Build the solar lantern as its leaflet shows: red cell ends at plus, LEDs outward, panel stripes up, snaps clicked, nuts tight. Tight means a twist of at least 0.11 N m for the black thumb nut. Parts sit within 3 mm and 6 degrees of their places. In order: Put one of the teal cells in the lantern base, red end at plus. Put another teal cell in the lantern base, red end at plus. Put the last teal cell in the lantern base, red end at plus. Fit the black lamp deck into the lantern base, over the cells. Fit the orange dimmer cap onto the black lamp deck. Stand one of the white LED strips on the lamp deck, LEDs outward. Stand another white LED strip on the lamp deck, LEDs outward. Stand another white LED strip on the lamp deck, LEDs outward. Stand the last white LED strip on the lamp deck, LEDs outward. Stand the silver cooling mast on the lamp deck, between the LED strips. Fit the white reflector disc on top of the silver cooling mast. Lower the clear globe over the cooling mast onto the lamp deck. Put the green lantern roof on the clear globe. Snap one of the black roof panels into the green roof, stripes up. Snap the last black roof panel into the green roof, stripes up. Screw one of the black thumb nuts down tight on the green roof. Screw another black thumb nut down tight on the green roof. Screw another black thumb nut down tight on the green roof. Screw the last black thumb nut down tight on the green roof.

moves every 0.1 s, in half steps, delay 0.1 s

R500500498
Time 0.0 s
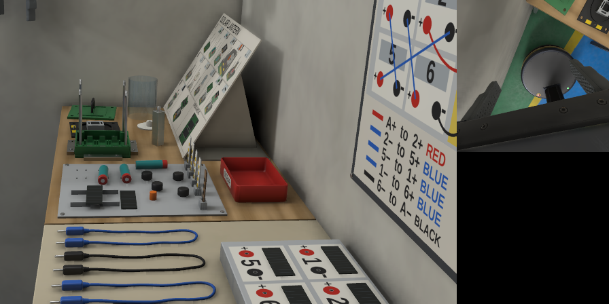C518 R375560667500600500580500440110e335463603

B501500497
B503500488
B505500476
B507499465
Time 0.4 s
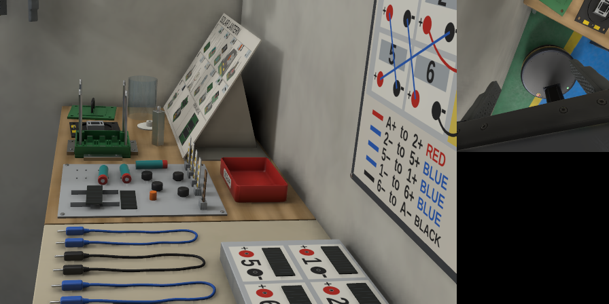C518 R378560666500600500579500438110e336463603

B510499454
B512499444
B514498437
B515498430
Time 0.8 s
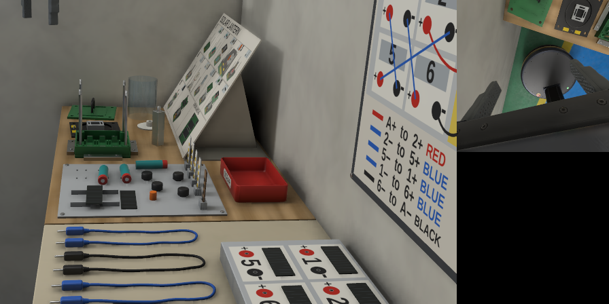C518 R397560657500600500567500426110e346463602

B516498425
B517498422
B517498422
B516498424
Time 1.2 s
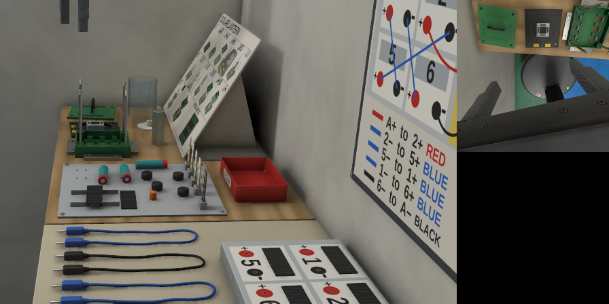C518 R418560643499600500551500414110e355463600

B516498426
B515498432
B514498437
B511499446
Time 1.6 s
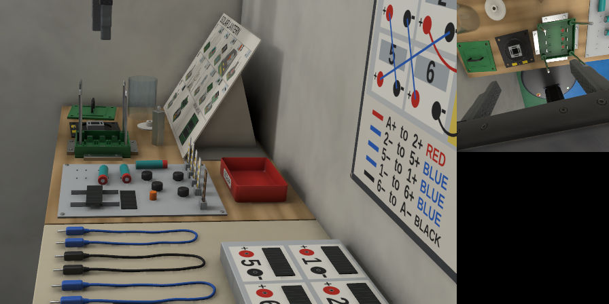C518 R438560621499600500529500404110e368463593

B509499456
B507499467
B505500479
hold
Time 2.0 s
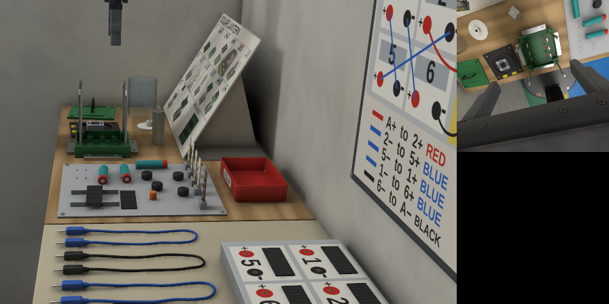C518 R445560609499600500519500402110e372463589

R498498500
hold
hold
hold
R509514483500498500460
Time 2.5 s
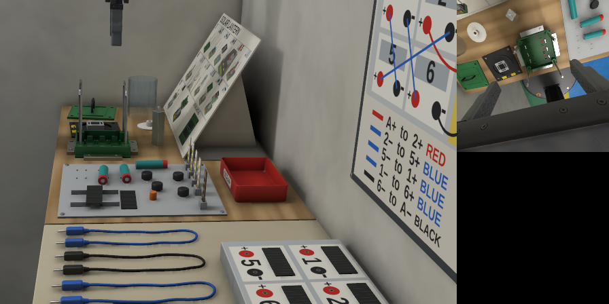C518 R445560609499600500518500402110e372463589

R521530467500498500460
R534548449500498500460
R542560438500496500460
R547566432500494500460
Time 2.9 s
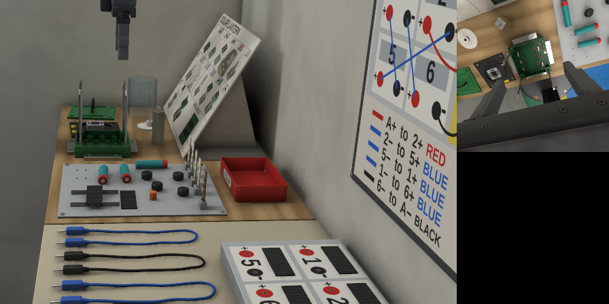C518 R451570600499600500521500402082e381466588

R549568429500494498460
R547568430498496498460
R545572432498496498466
R539576443
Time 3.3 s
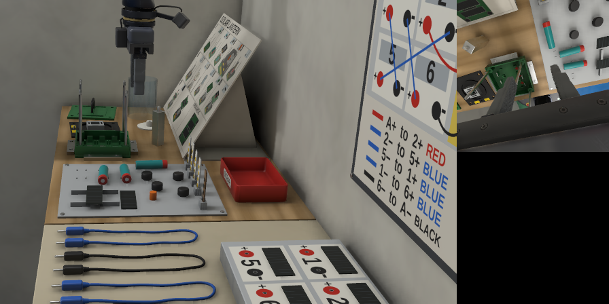C518 R462585585499600500524500403046e396473584

R531580454500496498500
R521580469
R511576481
R505562491
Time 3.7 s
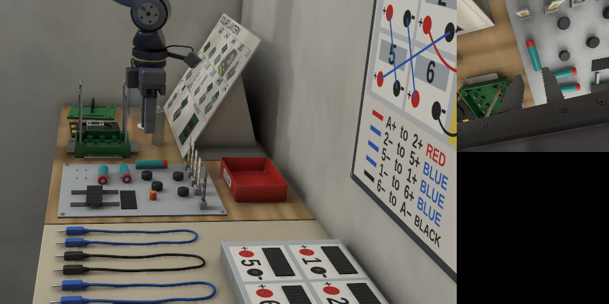C518 R467602577500600500526500403030e408483580

R503542496
R500522500
R498506500
hold
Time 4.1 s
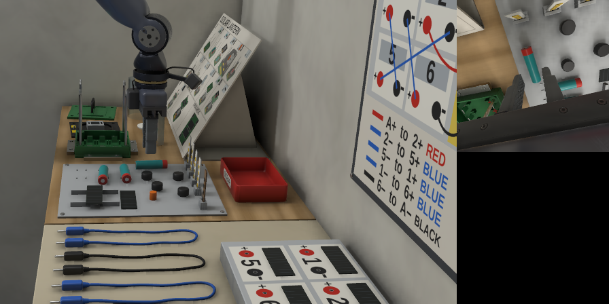C518 R467609577500600500526500403030e412486580

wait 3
R498498500
hold
hold
R498520500500500500496
R500540500
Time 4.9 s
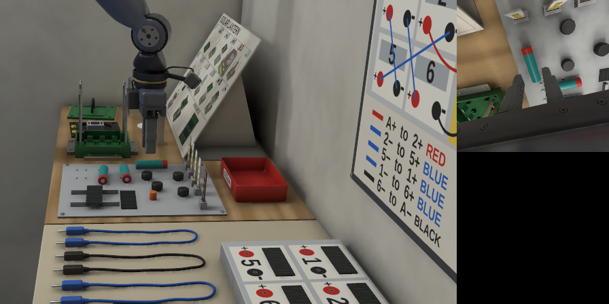C518 R467610577500600500526500403026e412487580

R500544500
R498536500
R498520500
hold
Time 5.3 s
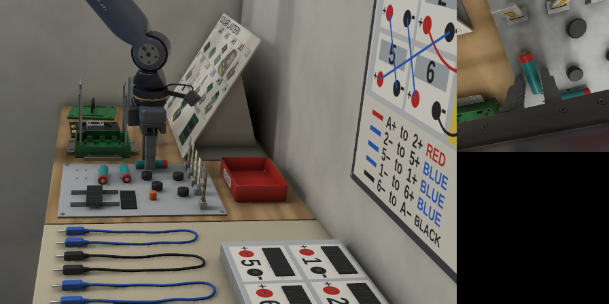C518 R467618577500600500526500403026e416491580

R498498500500500500500
R498498500500500500474
hold
hold
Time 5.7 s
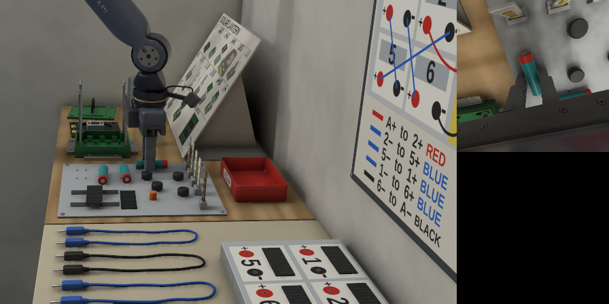C518 R467618577500600500526500403017e417491580

hold
hold
hold
R498470500
R498438500
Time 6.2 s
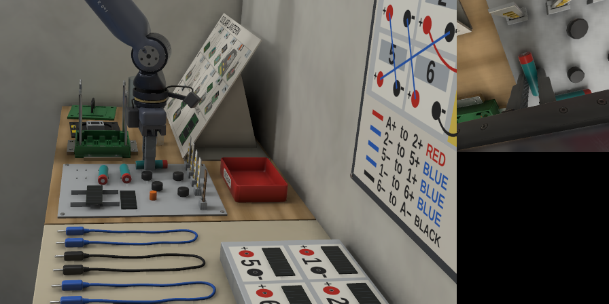C518 R467616577500600500526500403016e415490580

R493406503500506500500
R487388508500516502500
R468384524500538500500
R452394537500562500500
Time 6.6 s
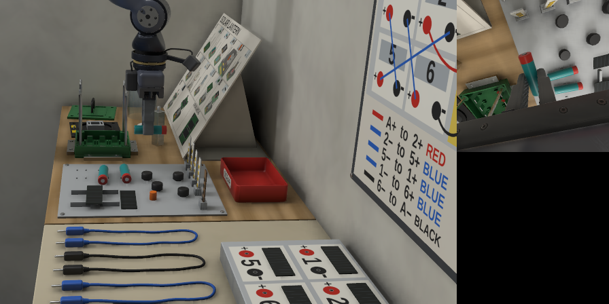C518 R464593580500600500511500401016e402477581

R436416549500580500500
R427438558502592500500
R424458561502600500500
R424472559502600502500
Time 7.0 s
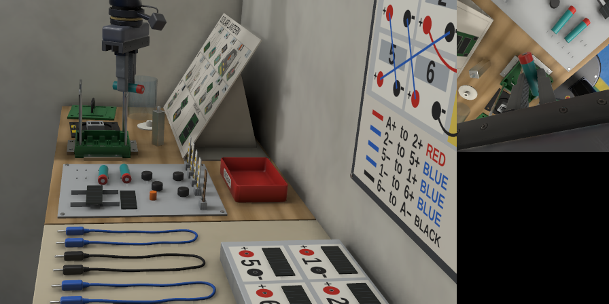C518 R450579591501600500448500415016e384467586

R424492561502600502500
R429514558502594500500
R443548546502576500500
R459574532502556500500
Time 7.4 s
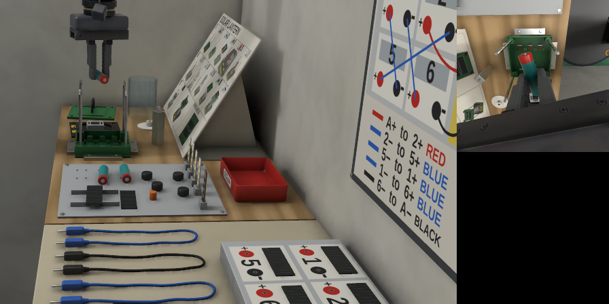C518 R435582604500600500406500466016e377464590

R477588519500532500500
R491586507500514500500
R498572500
R498552498
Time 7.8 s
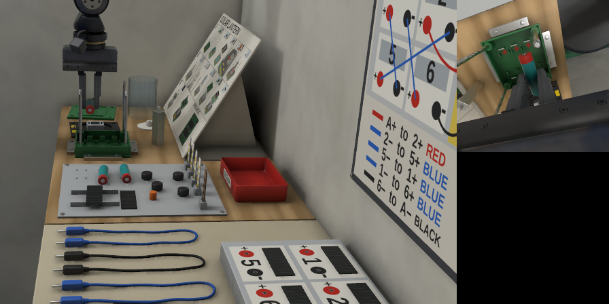C518 R432600606499600500402499481016e389470594

R498526500
hold
hold
hold
R501520496494500499500
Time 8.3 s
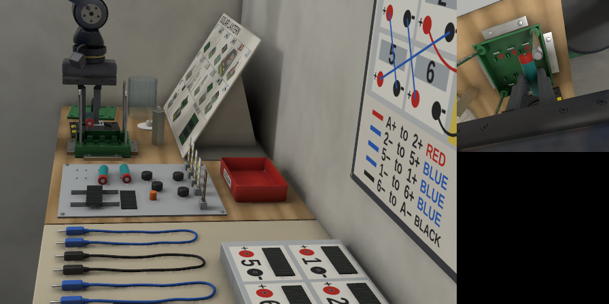C518 R432604606500600500402500481016e392471595

R503540494490500497500
R503542496490500497500
R498534498
R498522498498500500500
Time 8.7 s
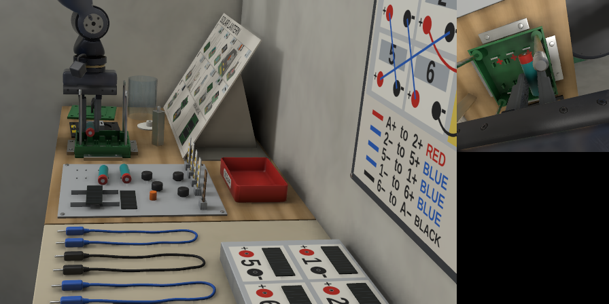C518 R432610605501600494402500481016e397475598

R498512500
R500504502
R499500504
R498502502508500501500
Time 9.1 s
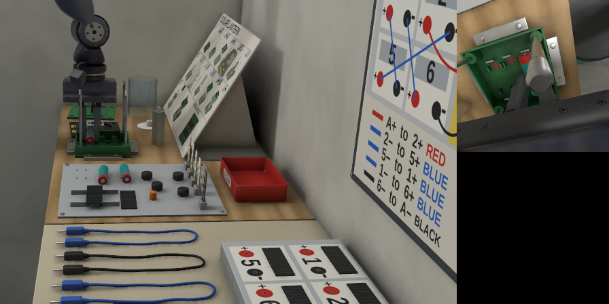C518 R432614606501600493402500481016e400477600

R498504500514500502500
R498506498510500501500
R500506498
hold
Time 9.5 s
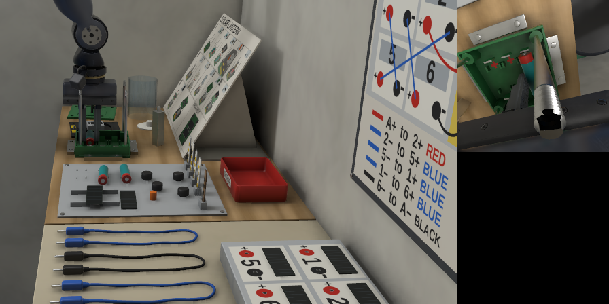C518 R432615606500600500402500481016e401478598

hold
hold
R498506498
R498514498
R498516500
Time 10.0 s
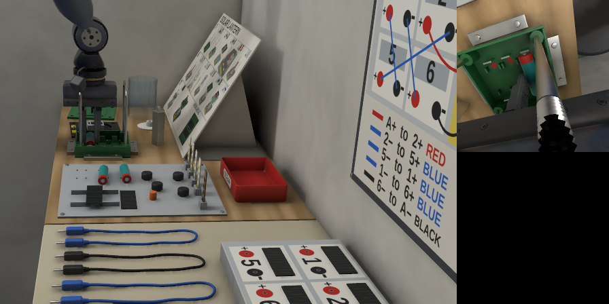C518 R432616606500600500402500481016e402479598

R498518500
R498510498
R498498498
hold
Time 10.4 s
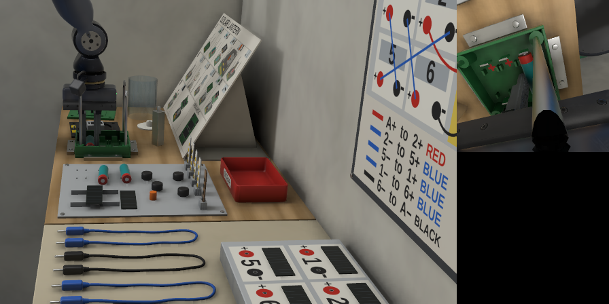C518 R432617606500600500402500481016e403480598

hold
R500498500500500500510
R500498500500500500505
hold
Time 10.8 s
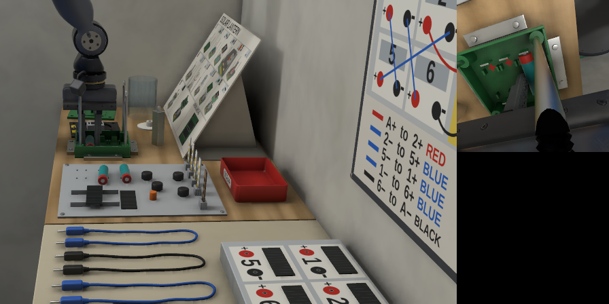C518 R432617606500600500402500481026e403480598

hold
hold
hold
R498474498
R498444498
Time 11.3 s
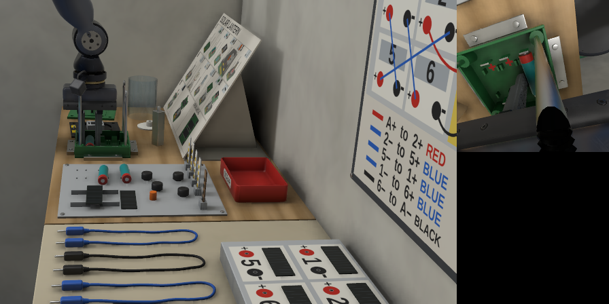C518 R432617606500600500402500481021e401478598

R498416500
R498398500
R500386500
R501386494
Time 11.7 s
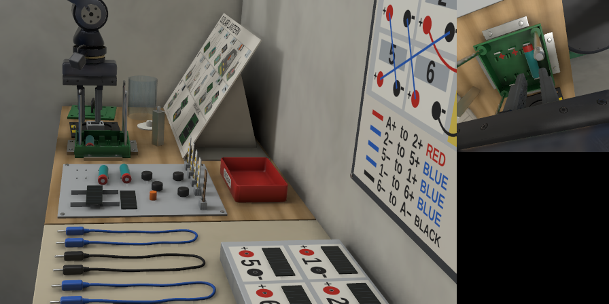C518 R432598606500600500402500481021e384467593

R508400471
R519422444500502502509
R529464417500504502500
R534502398
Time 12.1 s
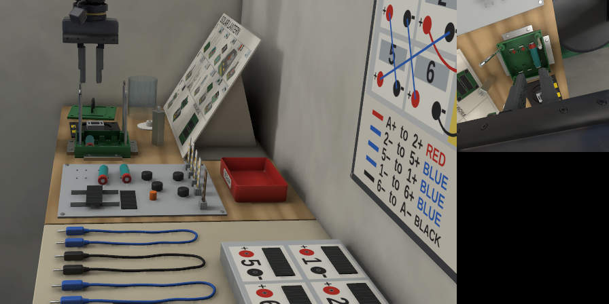C518 R435579598500600500402500482027e374463586

R537522390500504500500
R537528390
R534538398498504500500
R530552407
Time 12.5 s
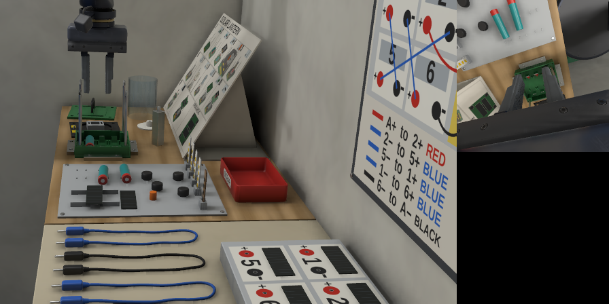C518 R442583575500600501401500484030e383466579

R525568427498502500500
R518578446
R511584467
R505582482
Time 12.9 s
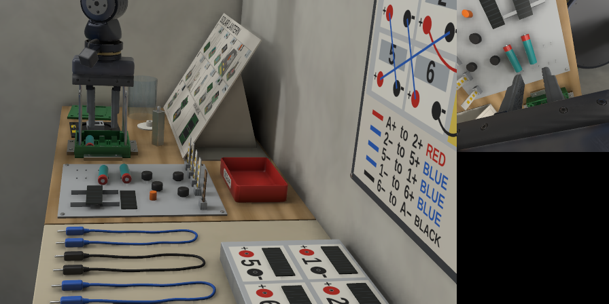C518 R447596562499600500401499486030e394472573

R501568492
R498546498
R498524500
hold
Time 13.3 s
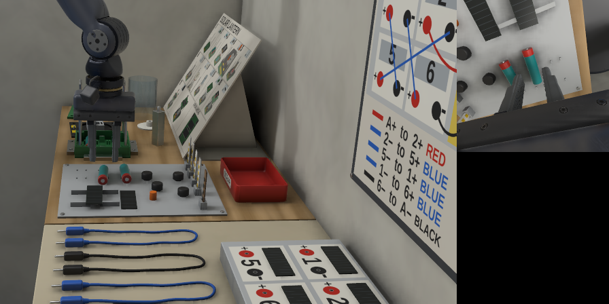C518 R448611560499600500401499485030e405480570

hold
hold
R498514500500502500495
R498528500
R500530500
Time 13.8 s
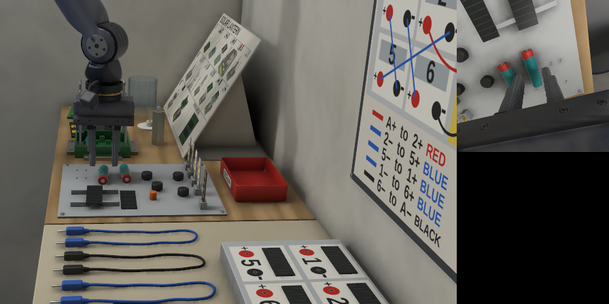C518 R447612560500600500401500486027e405481570

R498522500
R498514500
hold
hold
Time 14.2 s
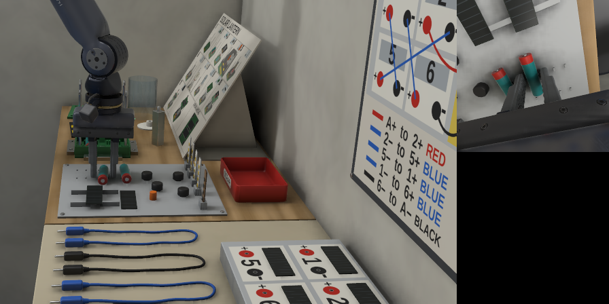C518 R447618560499600500401499486025e409484569

R498498500500500498474
hold
R500498500500500500500
hold
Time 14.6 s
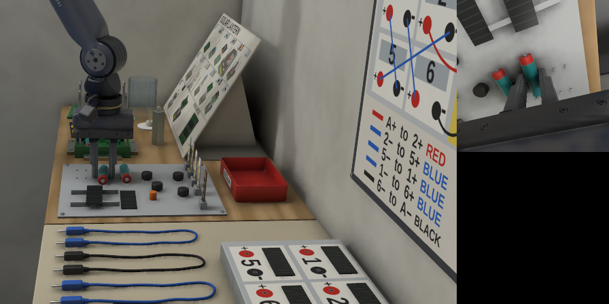C518 R448618560500600500401500486020e409484569

hold
hold
R498498500500500500510
hold
hold
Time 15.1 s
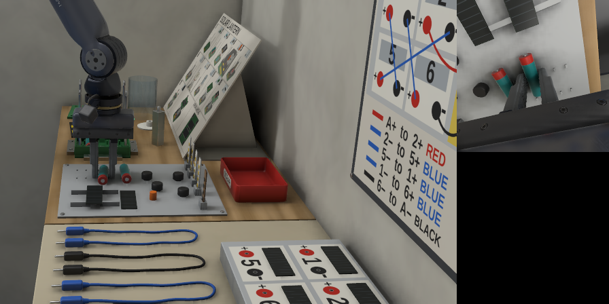C518 R448618560500600500401500486025e409484569

hold
hold
hold
R498474500
R498452500
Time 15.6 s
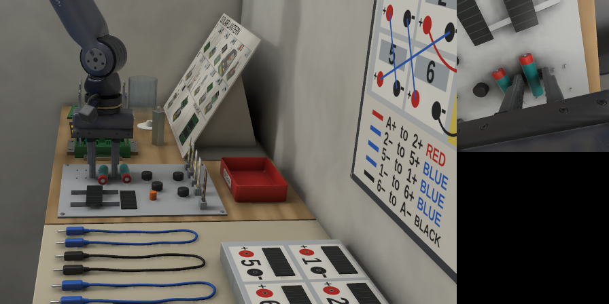C518 R447617560500600500401500486030e407483569

R498464502
R500490500500500502500
R500500500
hold
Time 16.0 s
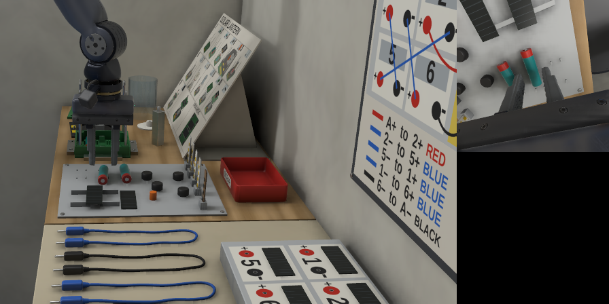C518 R448611560500600500401500486030e405480570

hold
hold
R498512500500498500496
R498526500
R500528500
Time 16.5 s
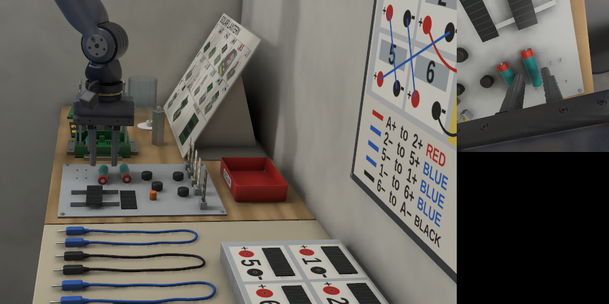C518 R447613560499600500401499485026e406482569

R498522500500500498500
R498512500
hold
hold
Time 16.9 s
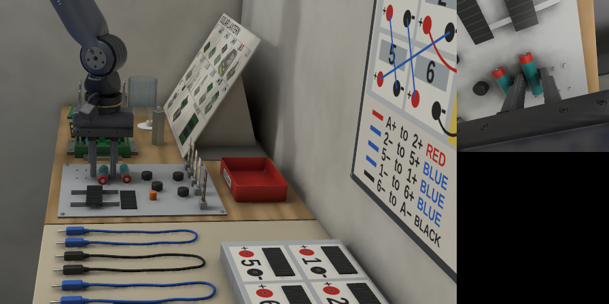C518 R447617560500600500401500485026e408484569

R500498500500500500474
hold
hold
hold
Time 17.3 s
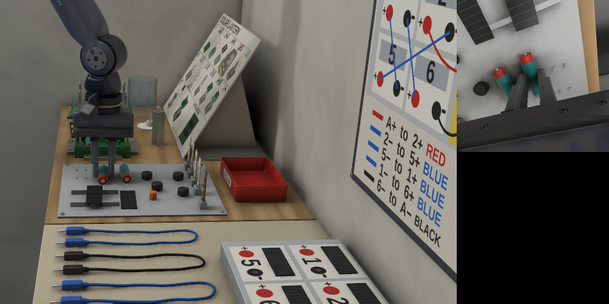C518 R447617560500600500401500485017e408484569

hold
hold
R498470500
R498440502
R497412518
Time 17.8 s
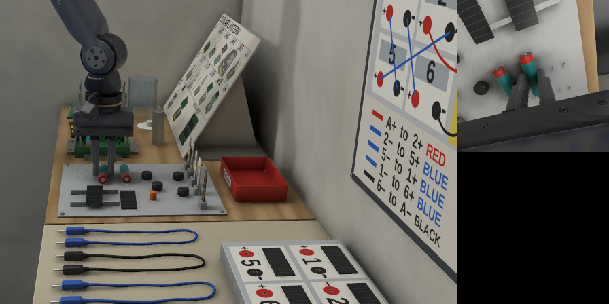C518 R448615560500600500401500485016e407482569

R496400538
R496406568500498500500
R494426594
R494434606502496502500
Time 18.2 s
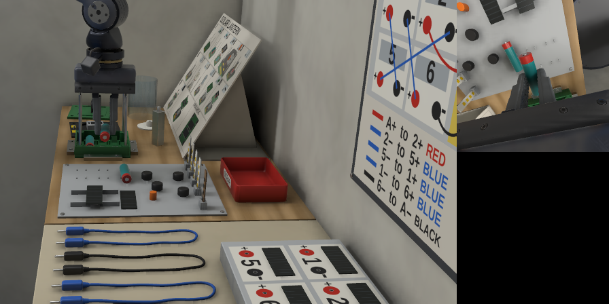C518 R447594571501600499401501485016e390470579

R494436608
R494436608502498500500
R494440606500498500500
R496470596500496500500
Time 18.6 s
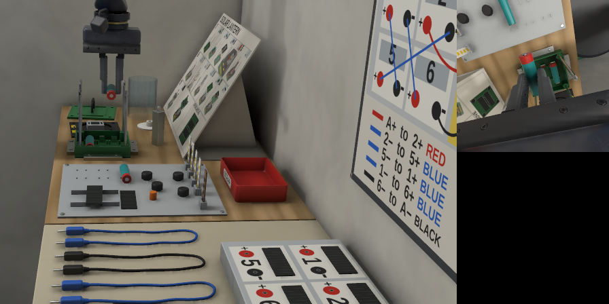C518 R446580594500600499402500483016e381466588

R496506582
R499546548
R500576516502500500500
R500590500
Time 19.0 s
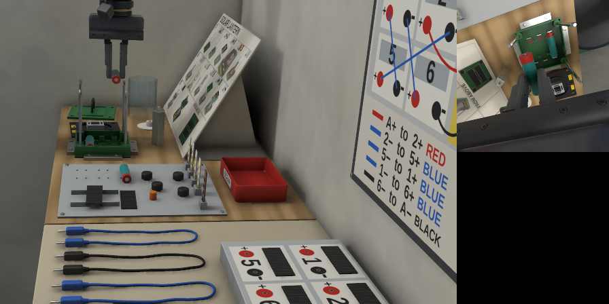C518 R445584609500600499402500481016e387469593

R500588498
R498572498
R498550498
R498526498
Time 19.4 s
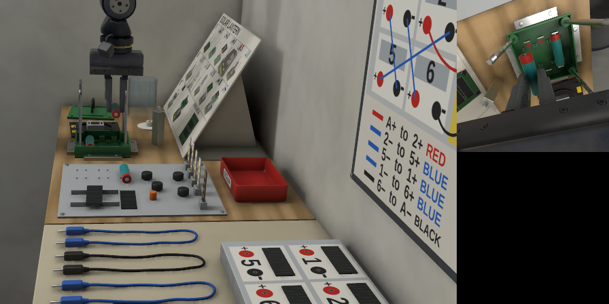C518 R445601608499600500402499481016e397475596

hold
hold
hold
hold
R500520498494500499500
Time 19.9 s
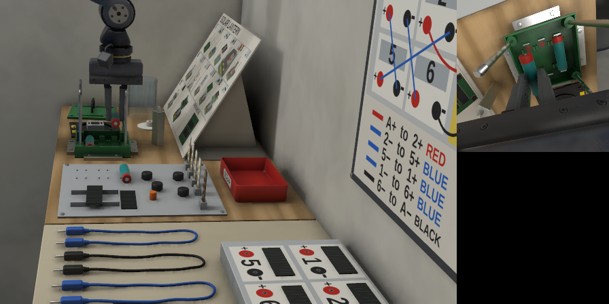C518 R445603608500600500402500481016e398475596

R501540496490500499500
R501542496490500497500
R498534498
R498522498
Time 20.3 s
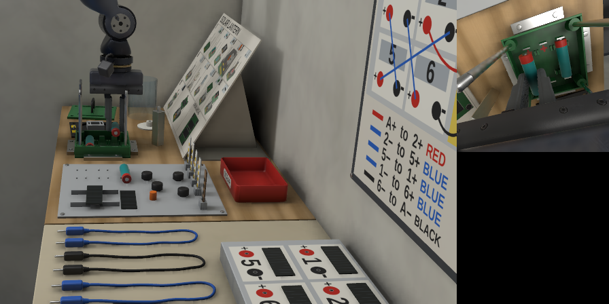C518 R445611608501600494402500481016e403480599

R498512498
R498504502
R497502504
R497502504506500503500
